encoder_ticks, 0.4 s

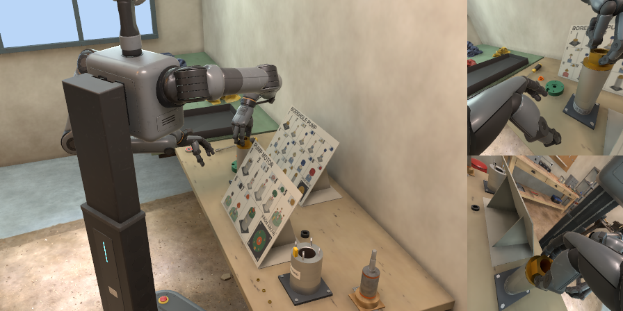R joints 78 32 -99 57 -62 95 27, 495 -94 1008, 0 0 -100, -99 -13 0, 39, tips 17 20 123, 26 75 125, 6 75 124, -14 42 57. L joints -25 16 -44 114 -31 -44 83, 397 35 923, 19 -48 -85, -93 -36 0, 79, tips 17 1 123, 28 -94 125, 6 -94 125, -13 -40 67. Torso joints 833. Base. Camera -846 -1141 1857, 68 56 -48, 63 -78 -2
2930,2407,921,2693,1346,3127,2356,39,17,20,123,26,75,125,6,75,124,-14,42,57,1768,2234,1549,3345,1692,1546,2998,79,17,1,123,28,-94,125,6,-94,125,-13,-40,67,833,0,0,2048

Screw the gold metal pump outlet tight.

2845,2556,988,2813,1472,2907,2749,24,18,38,119,25,65,123,6,65,122,-13,42,57,1768,2233,1550,3342,1692,1548,2999,78,17,2,123,28,-95,125,6,-95,125,-13,-40,67,834,0,0,2048
